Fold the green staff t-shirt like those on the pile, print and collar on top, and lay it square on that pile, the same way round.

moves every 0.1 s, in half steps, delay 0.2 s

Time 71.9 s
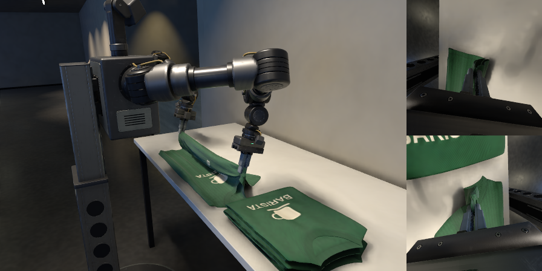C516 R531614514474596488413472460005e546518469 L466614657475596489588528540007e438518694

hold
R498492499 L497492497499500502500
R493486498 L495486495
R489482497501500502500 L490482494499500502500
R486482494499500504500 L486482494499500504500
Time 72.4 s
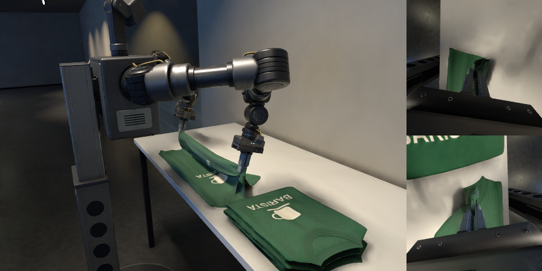C516 R530612514474596488413472460005e546517468 L466612657474596488587529539007e438517694

R483478492497500505500 L481478491497500505500e496478499
R478476489498500507500 L478474489498500507500e496466499
R476472488498498507500e495472497 L476472490496500507500e493468498
R473470487496500507500e494464502 L474470489496500507500
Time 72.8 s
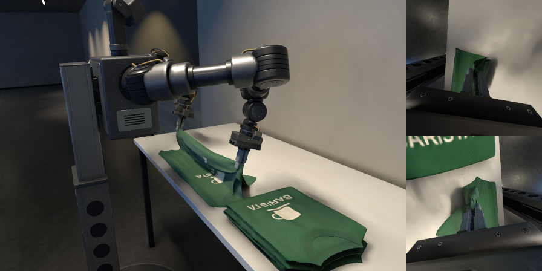C516 R527608513471595487414469460005e545515467 L462608655471595487586532539007e437513694

R474468489496500507500e494468500 L472470489496500507500
R474470489496500507500e494478493 L472470489498500507500
R473470487496500507500 L474470489498500507500
R473470487496500507500 L474470489496500509500
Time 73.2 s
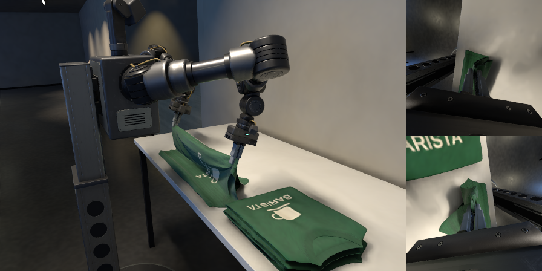C516 R521601510466593484416463461005e544509466 L456601653466593484584538538006e435509694

R475472486496500509500 L474470489496500509500e493474498
R473470487496500509500 L474470489496500507500e494466493
R474470489496500507500 L474470489496500507500e492470494
R473470487496500507500 L474470489496500509500
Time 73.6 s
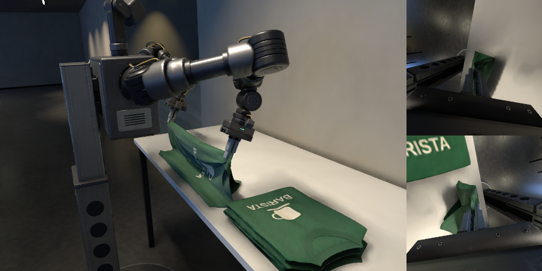C516 R516595507461591483418458462005e543505464 L451595651461590482582543537006e432504694

R476470488496500507500 L474470489496500507500
R473468487496500507500 L474468489496500507500
R473470487496500507500 L474470489498500507500
R473470487498500509500 L474470489498500509500
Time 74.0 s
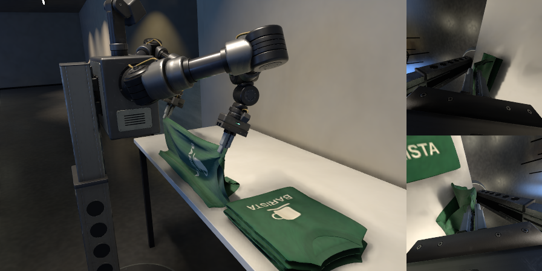C516 R511589505457588480420453464005e541503462 L446589648457588480580548536006e430501694

R474470489498500509500 L473470487496500509500
R474470489496500507500 L474470489496500507500
R476472488496500507500e489470497 L474470491496500507500
R476474488496500507500e487462497 L474474491498500507500
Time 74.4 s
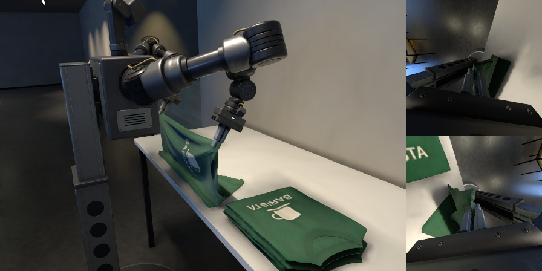C516 R505583502452585479422448464005e540500459 L440583646452585478577553535006e427498694

R481476491e488472495 L479478491498500507500
R485480492497498505500e495486495 L483482492497500505500
R490486493e496492495 L490484494
R493490496499500504500e497494497 L493488496499500502500
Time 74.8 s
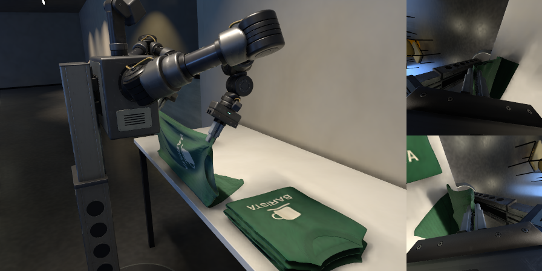C516 R501578500449583476425444465005e537494458 L436578644449582476575557534006e424496694

hold
R498498499
hold
R500500500
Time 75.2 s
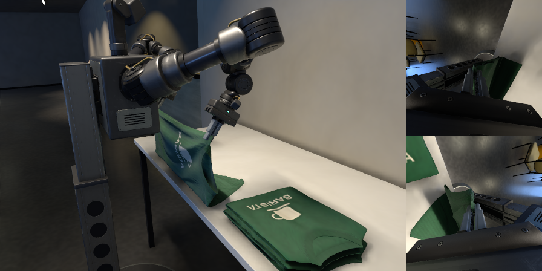C516 R500577500448582476426443465005e537494457 L435577643448582476575557534006e423495694

hold
hold
hold
hold
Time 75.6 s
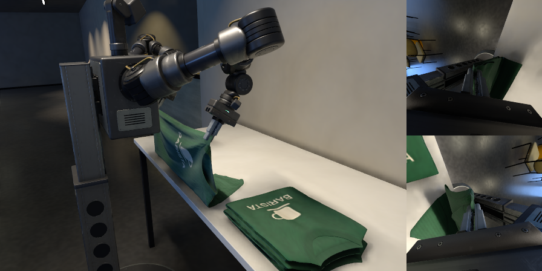C516 R500577500448582477426443465005e537494457 L435577643448582476574558534006e424495694

hold
hold
hold
R502502501 L502504501
R505506505498502499500 L505508503
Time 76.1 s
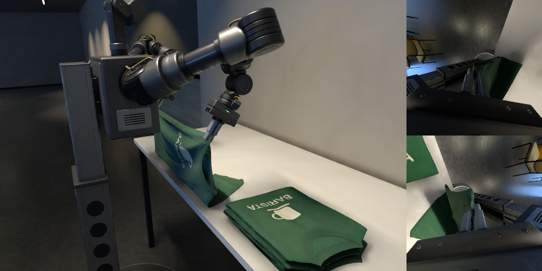C516 R500577500448582476426443465005e537494457 L435577643448582476574558534006e424495694

R510512507 L510512506502502501500
R514516506 L515516508
R519520507 L519520509500500500500
R523522508 L521524509
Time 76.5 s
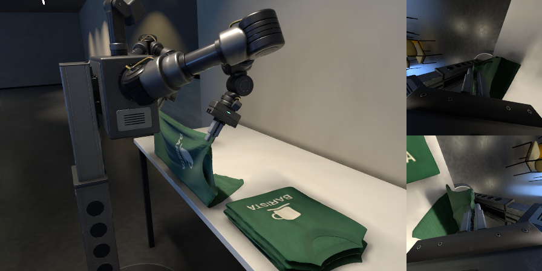C516 R502579501448582476425443467005e538495460 L437579644447582477574558534006e427496694

R524524510 L522526511
R526528511 L524528512
R527530513 L527528513
R529530513 L527528513
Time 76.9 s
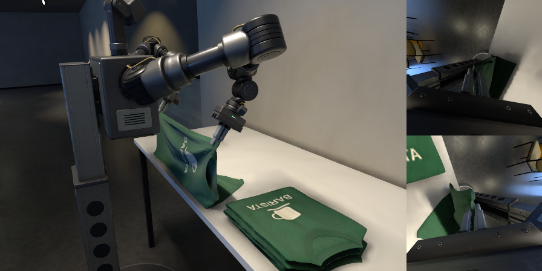C516 R507584503448582476425443467005e541498463 L442584647447582476574558534006e431500693

R526528511 L526528511e526508490
R526528511 L526528511
R526528511 L526528511
R526528511 L526528511
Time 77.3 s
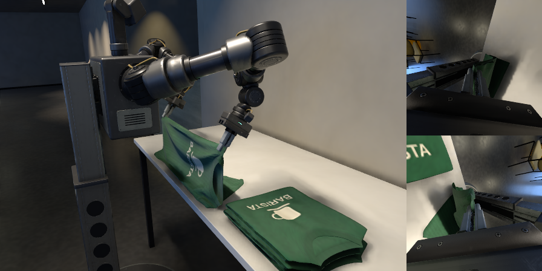C516 R513591506448582476425442467005e543502468 L448591649447582476574558534006e436502692

R526528511 L527528513
R526528511 L527528513
R526528511 L526530511
R526528511e507510525 L526528511
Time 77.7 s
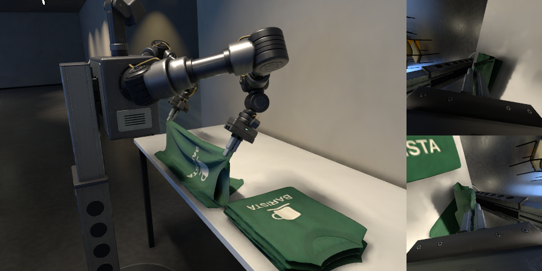C516 R518596508448582476425442467005e545506472 L453597652447582476574558534006e442506690

R526528511 L524528512
R526528511 L524528512
R526528511 L526530511
R528528511 L527528513
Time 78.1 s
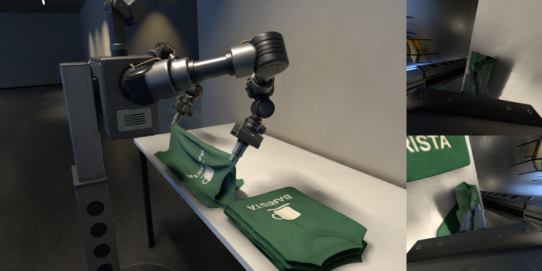C516 R524602511448582476425442467005e546509478 L458603654447582476574558534006e447509688

R526528511 L526526511
R524526510 L524524510
R519522507 L519522509
R516516506 L515518508
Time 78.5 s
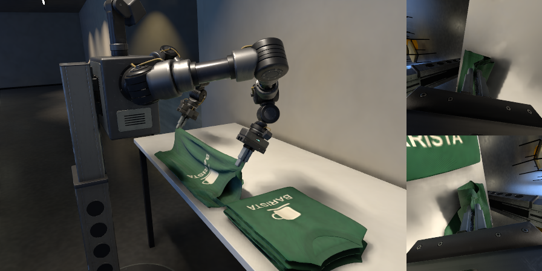C516 R529608513448582476425442467005e548513483 L464608656447582476574558534006e452513686

R512512505 L510512506
R507510504 L507508504
L505504503
hold
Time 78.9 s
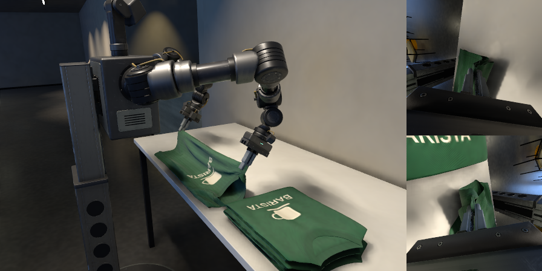C516 R532611514448582476425443467005e548515486 L466611658447582476575558534006e455515684

R500498500
hold
hold
hold
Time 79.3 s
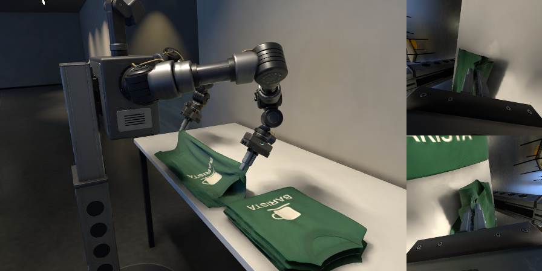C516 R532611514448582476425443467005e548515486 L467612658448582476575557534006e455516684

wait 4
R500504500 L500504500
R502508501502498501500 L502506499
R502512501 L502510501
R504514501 L502514501
R504516501 L505518503
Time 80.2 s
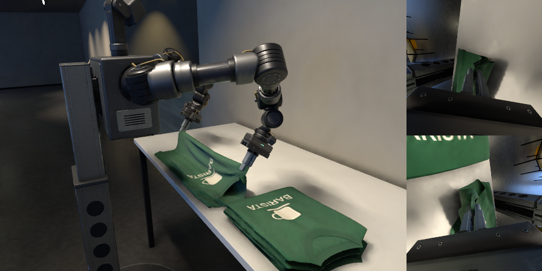C516 R532613515448582477426443465005e548516486 L467613658448582476575557534006e455516684

R505520503 L507520504
R507522504 L509520504
R510522506499500498500 L509522504
R512522505 L510524506
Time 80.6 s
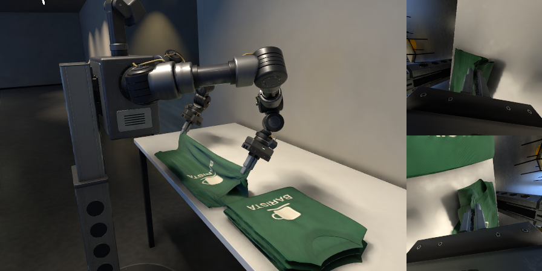C516 R533617515448582477426443465005e549519488 L468617659447582476575558534006e457519683

R512524505 L512524507
R514522504 L514522504501500498500e514508490
R514522506 L514520506
R515520508 L515520508
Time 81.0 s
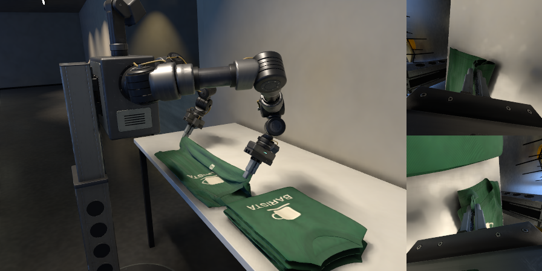C516 R536622516448582476425443466005e549522491 L471622660448582476575557534006e460523681

R517520508 L517520508
R517520508 L517520508
R519520509501500498500 L519520509
R521520509 L521520509
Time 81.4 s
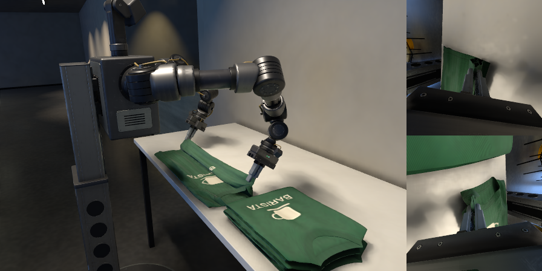C516 R539626518448582476425443466005e549526496 L474626661448582477575557534006e464526678

R522520511 L521520509501500498500
R522518511e496524524 L521518509
R522516511499500498500 L522518512
R524518510 L524518512
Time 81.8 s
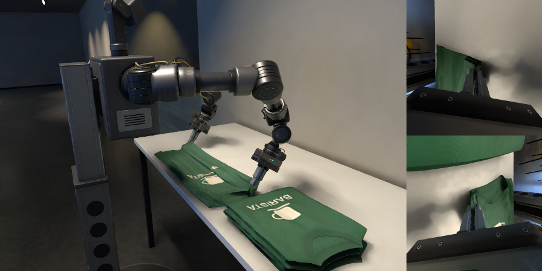C516 R544630520449583477425444465005e548530500 L479630663449583477576556534006e467529675

R526518511501500498500 L526518511501500498500
R527516513 L526514511
R524514512 L524514510
R520512511 L521512509
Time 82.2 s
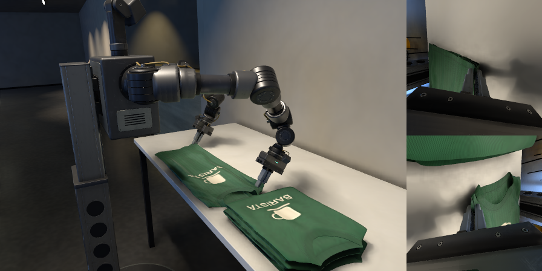C516 R549634523450583477424445465005e547534506 L484634666450584477576555535006e472533670

R517510508499500498500 L519508509
R514506504 L514506506502500499500
R509504504 L509506504
R505502503
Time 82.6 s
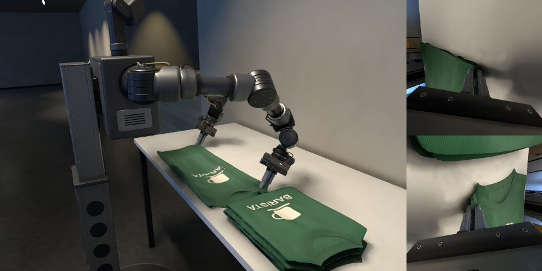C516 R553636524450584477424445465005e546537512 L488636667450584478576555535006e475537665

hold
hold
hold
hold
R504500501 L505498503499500498500
